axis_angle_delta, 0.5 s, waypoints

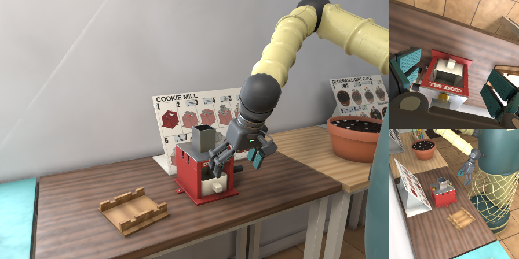R 504 72 142, 37 -10 -92, 28 96 1, 112. Base. Camera 57 620 469, 71 -64 -30, -67 -74 -1

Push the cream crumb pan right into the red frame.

done
